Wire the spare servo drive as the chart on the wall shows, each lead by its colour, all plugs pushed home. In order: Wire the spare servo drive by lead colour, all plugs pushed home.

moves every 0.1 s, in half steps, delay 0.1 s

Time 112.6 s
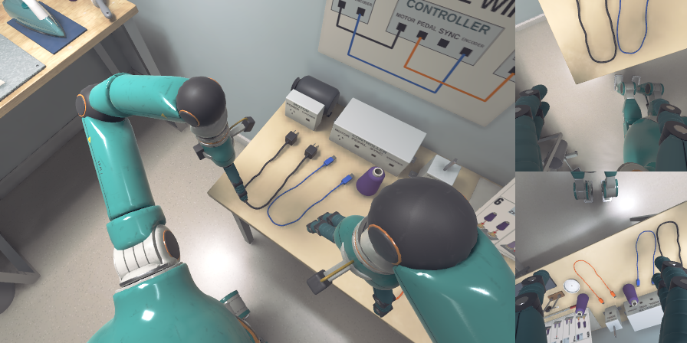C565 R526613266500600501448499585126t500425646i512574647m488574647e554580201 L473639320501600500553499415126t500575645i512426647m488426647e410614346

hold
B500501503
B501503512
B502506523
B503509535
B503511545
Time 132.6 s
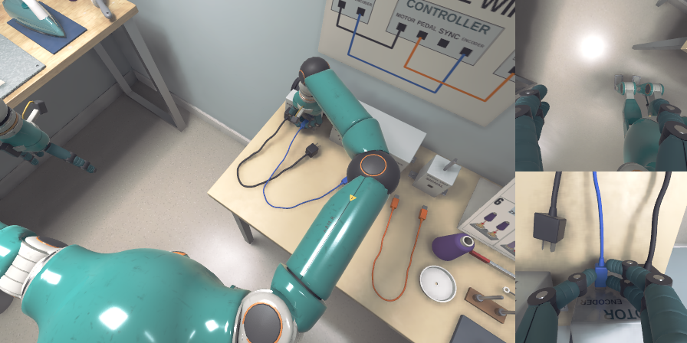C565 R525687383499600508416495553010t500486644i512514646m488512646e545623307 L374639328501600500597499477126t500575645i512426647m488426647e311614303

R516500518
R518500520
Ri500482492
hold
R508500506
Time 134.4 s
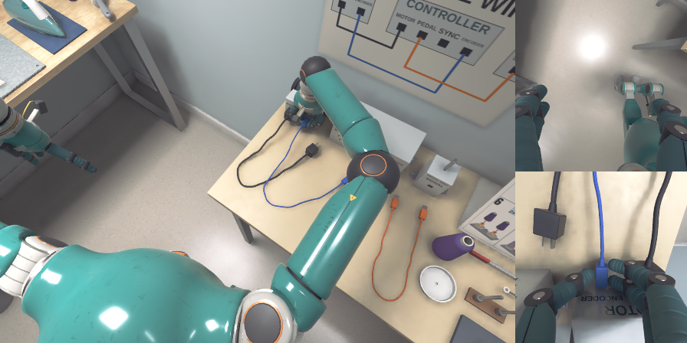C565 R526687384499600508416495553017t500482644i512517646m488516647e545624307 L374639328501600500597499477126t500575645i512426647m488426647e311614303

Rm500503499
Rt500499501i500501500
R498498501t500498501i500502500m500503500
R497490497
R496476493t500498500
R502464477500504500500
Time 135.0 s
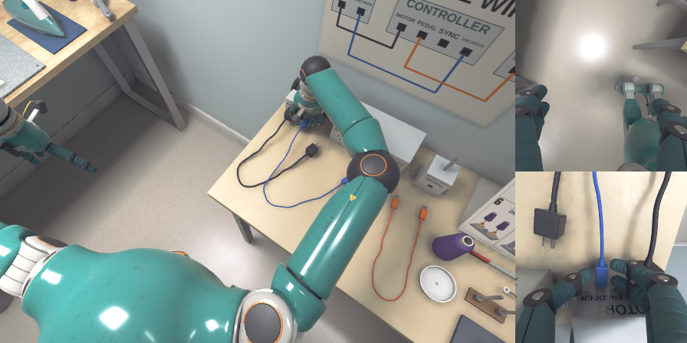C565 R525686384499600508416495553022t500480645i512519646m488519646e545623307 L374639328501600500597499477126t500575645i512426647m488426647e311614303

R508462454498512499500t500499500
R515472435498520499500t500492500i500508500m500508500
R517488427495526497500t500490500i500510500m500510500e542476449
R518506431495528497500m500509500e535482455
R513522444495524497500
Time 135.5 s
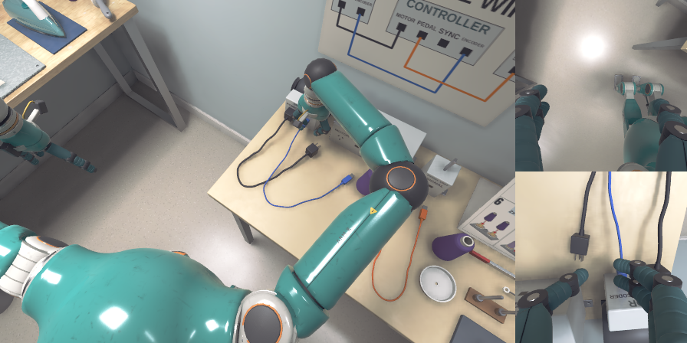C565 R528679371502600507424497565035t500473645i512525647m488525647e554617297 L374639328501600500597499477126t500575645i512426647m488426647e311614303

R510528464496516499500
R505526482
R502518493498502501500
hold
hold
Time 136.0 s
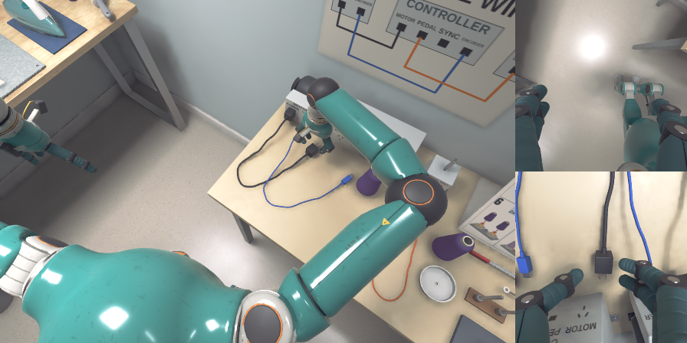C565 R530685362503600504432499574044t500469645i512530647m488530647e559618292 L374639328501600500597499477126t500575645i512426647m488426647e312614303

hold
R497516503500502500500t500502500i500498500m500498500
R495532505500504500500t500510498i500492498m500492498
R497538505499506498500t500502500i500498500m500498500
R501534502t500511497i500491498m500491498
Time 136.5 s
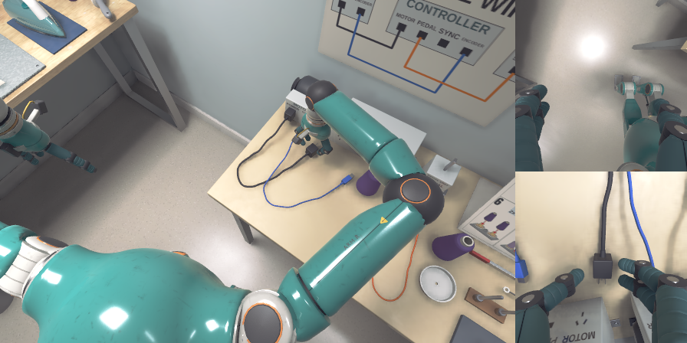C565 R530688362503600504434500575039t500472645i512527646m488528646e558619293 L374639328501600500597499477126t500575645i512426647m488426647e312614303

R500528500t500498501i500501501m500501501
R499520498
hold
R500502500
hold
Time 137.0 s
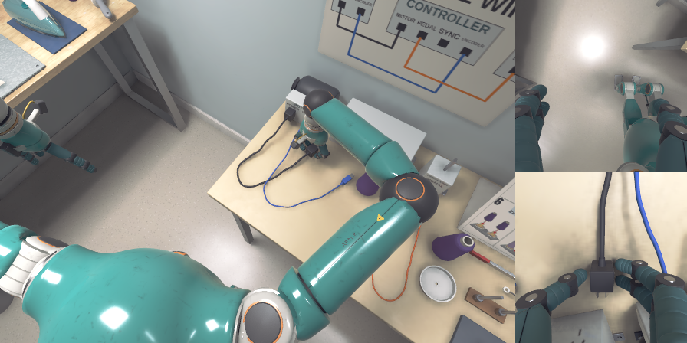C565 R530695362504600503435500576035t500474645i512525646m488526647e558622294 L374639328501600500597499477126t500575645i512426647m488426647e312614303

hold
Rt500504500i500496500m500496500
Ri500495500m500495500
Rt500505500i500495500m500495500
Rt500504500i500495500m500495500
Rt500504500i500495500m500495500
Rt500499500i500500499m500495500
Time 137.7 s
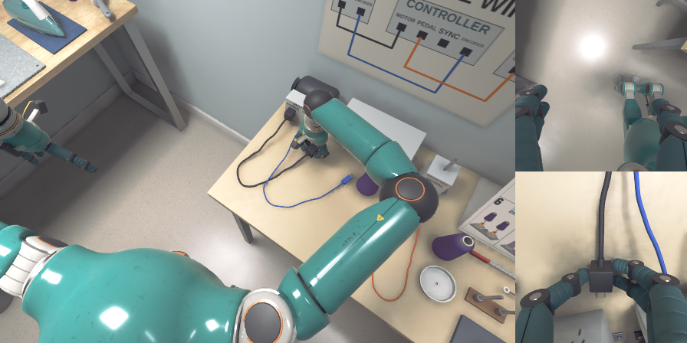C565 R530695363504600503435500576025t500478646i512521647m488520647e558622294 L374639328501600500597499477126t500575645i512426647m488426647e312614303

Rt500505499i500496499m500496499
Rt500515494i500489496m500490496
Rt500525489i500482494m500484493
Rt500526488i500481493m500482492
Ri500480493m500481493
Rt500524489m500481492
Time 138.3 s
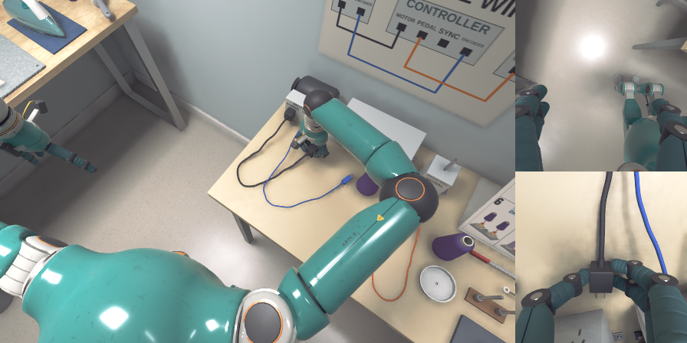C565 R530695363504600503435500576022t500480645i512520646m488518646e558622294 L374639328501600500597499477126t500575645i512426647m488426647e312614303

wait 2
R500484500
R502466499
R509454495502490501500e506474484
R520452488503478503500
R532466481504470505500
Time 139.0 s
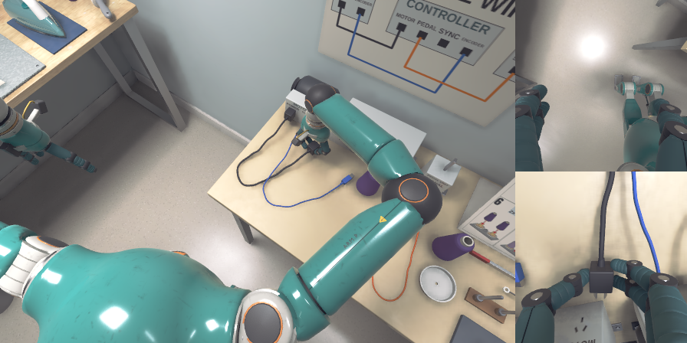C565 R531689362504600504433499574022t500480645i512519646m488518646e559619292 L374639328501600500597499477126t500575645i512426647m488426647e311614303

R542486478504468505500
R545500481505472505500
R541510484503476503500
R531516491502484501500
R517516501501492502500
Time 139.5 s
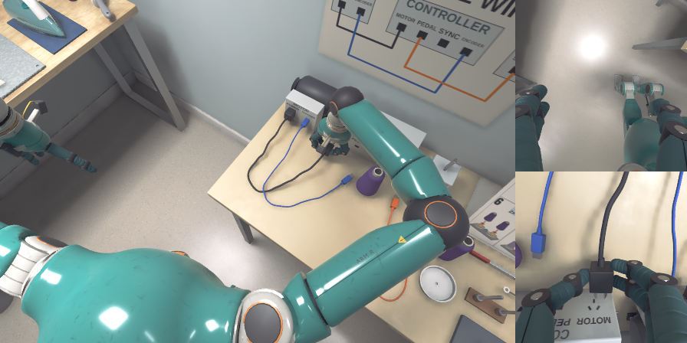C565 R541685357498600508416494554022t500480645i512519646m488518646e565619282 L374639328501600500597499477126t500575645i512426647m488426647e311614303

R507510502
R502502501500500500500
R500500500
hold
R501500502
R507502510502498499500
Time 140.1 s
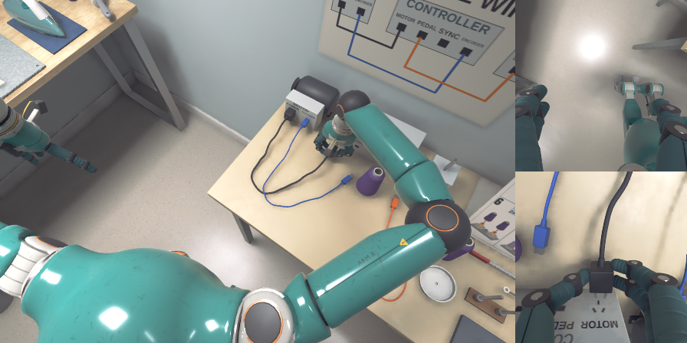C565 R543687357497600509414493551022t500480645i512519646m488518646e566620281 L374639328501600500597499477126t500575645i512426647m488426647e311614303

R514502519
R516502520502498499500
R513500517
R510500512
R507498510
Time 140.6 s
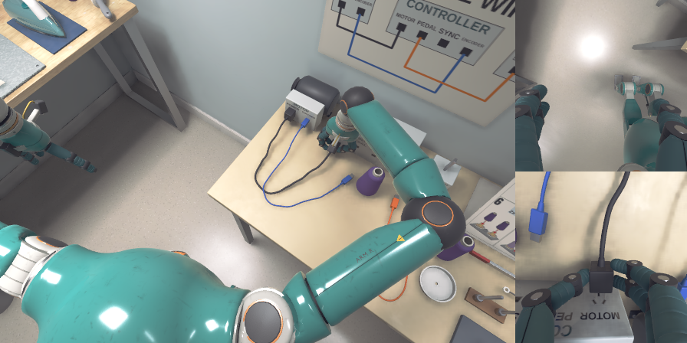C565 R546688361497599510413493549022t500480645i512519646m488518646e565621283 L374639328501600500597499477126t500575645i512426647m488426647e311614303

R507500509
R509500510
R509500510
hold
hold
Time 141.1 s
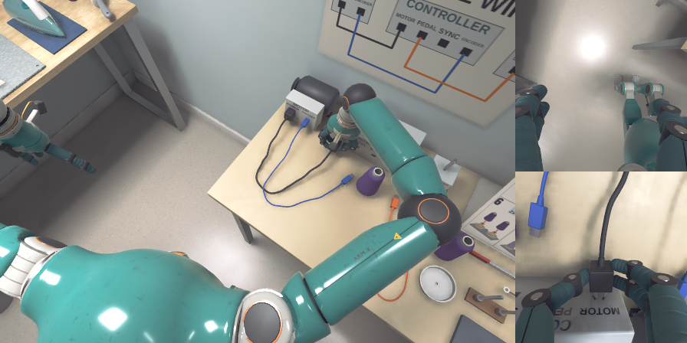C565 R547688362497600509413493549022t500480645i512520646m488518646e564622285 L374639328501600501597499477126t500575645i512426647m488426647e311614303

R502502501
R496502495
R490500488
R487498483
R489498482
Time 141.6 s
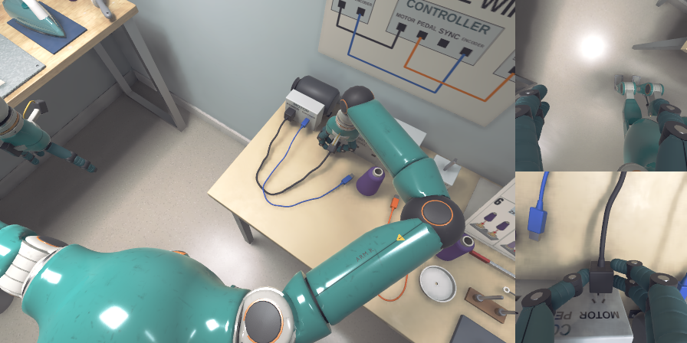C565 R546688361497599510413493549022t500480645i512519646m488518646e565621283 L374639328501600500597499477126t500575645i512426647m488426647e311614303

R490500488
R496500493
hold
R500500500
Re497494503
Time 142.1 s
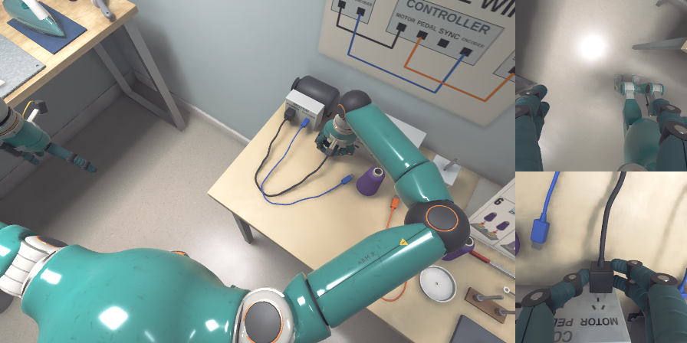C565 R544688359498599510413493549022t500480645i512519646m488518646e566621281 L374639328501600500597499477126t500575645i512426647m488426647e311614303

hold
hold
R506498507498500499500
R512498513496500499500
R511500516
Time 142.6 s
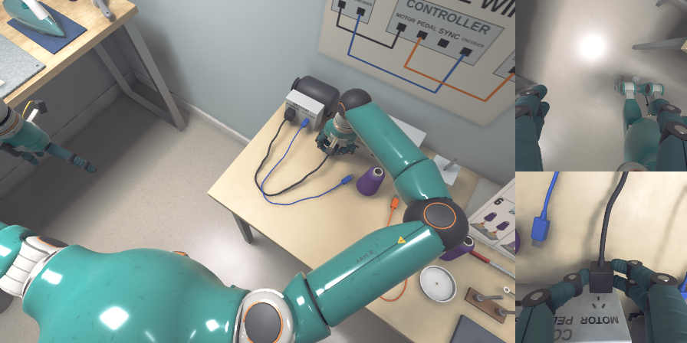C565 R545688360498600509413494549022t500480645i512519646m488518646e565620282 L374639328501600500597499477126t500575645i512426647m488426647e312614303

R508500512
R509500510
R509500508
R507500509
R505500509
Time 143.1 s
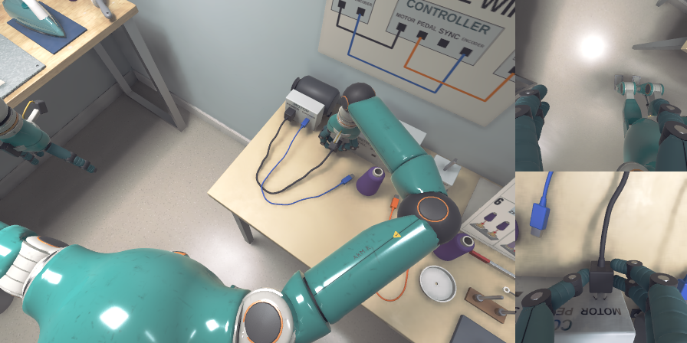C565 R547688362498600508413494550022t500480645i512519646m488518646e564621285 L374639328501600500597499477126t500575645i512426647m488426647e312614303

hold
R501498504
hold
hold
R504500507
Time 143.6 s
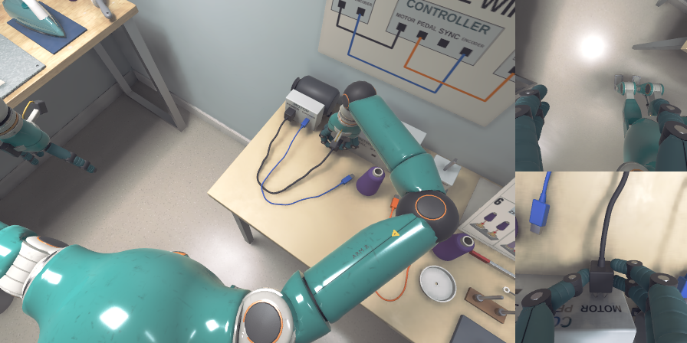C565 R548688363498600508413494550022t500480645i512519646m488518646e563621286 L374639328501600500597499477126t500575645i512426647m488426647e312614303

R508500512
R511500516t500523490i500479492
R511498516
R513498515
R514500519
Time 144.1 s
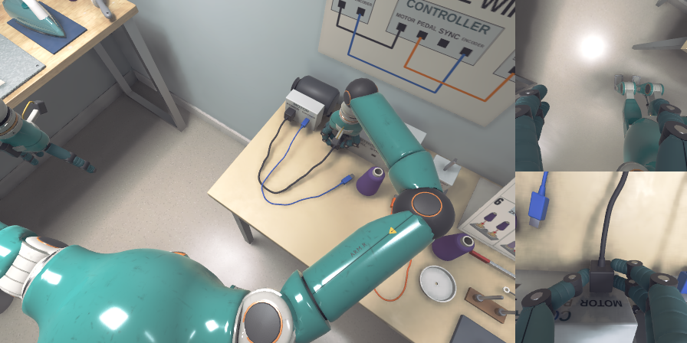C565 R549687365498600507413494550022t500480645i512520647m488518646e563622288 L374639328501600501597499477126t500575645i512426647m488426647e312614303

R517500522t500524489i500480492
R519500524
hold
hold
R509498508
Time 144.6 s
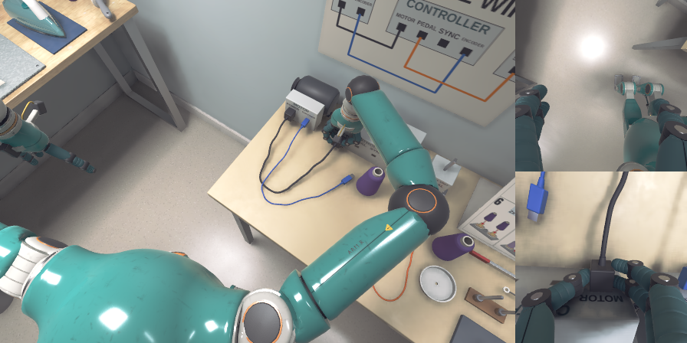C565 R550688367497600507413494549022t500481644i512521647m488518646e561623290 L374639328501600501597499477126t500575645i512426647m488426647e312614303

R502498501
R499498498
R499498498
R499498498
hold
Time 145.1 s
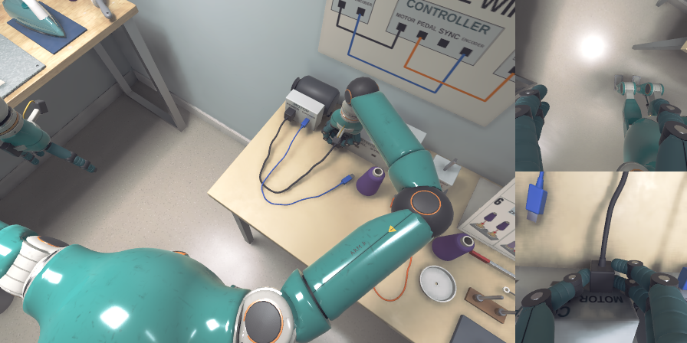C565 R550688366498600508413494550022t500481644i512520647m488518646e562622288 L374639328501600500597499477126t500575645i512426647m488426647e312614303

hold
Rt500512496i500490497m500490497
Rt500499500i500499500m500499500
Rt500499500i500501500m500501500
Rt500498500i500502500m500503500
Rt500497500i500504500m500503500
Rt500496500m500504500
Rt500498500i500503500m500504500
Rt500498500
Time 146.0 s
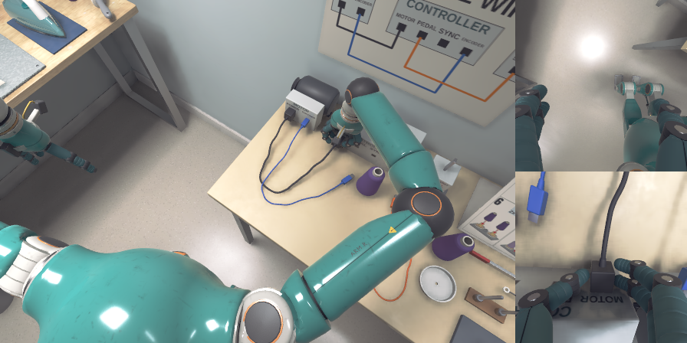C565 R550687366498600508413494549030t500476645i512524647m488523647e563622288 L374639328501600500597499477126t500575645i512426647m488426647e312614303

hold
Rt500498501
hold
R500498500
R500488500t500492500i500508500m500508500
R498470499t500487500i500513500m500513500
R499446496498502501500e495474497
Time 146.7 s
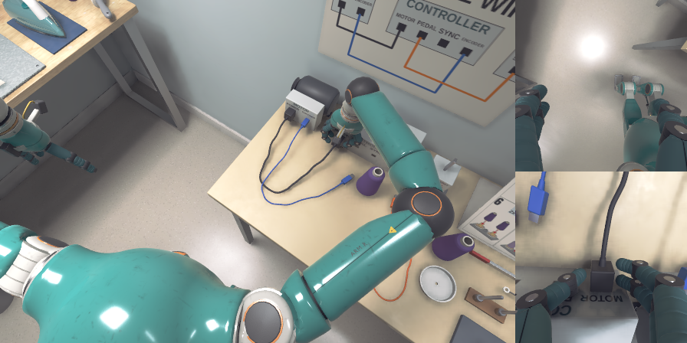C565 R550686366498600508413494549038t500472646i512527647m488527647e563622288 L374639328501600500597499477126t500575645i512426647m488426647e312614303

R498420494496502501500e491464498
R507410481492504502500
R521418459488506503500
R538440435485508504500
R550470419483508505500
